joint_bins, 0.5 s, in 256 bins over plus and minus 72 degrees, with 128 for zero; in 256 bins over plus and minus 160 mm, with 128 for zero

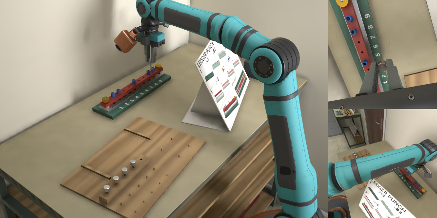R joints 6 15 76 1 90 -100, 803 -77 176, 0 1 -100, -100 -7 0, 17. Base. Camera -143 1001 878, 53 -65 -55, -78 -63 0

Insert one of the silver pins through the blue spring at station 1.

136 140 116 128 127 120 0 128 128 128
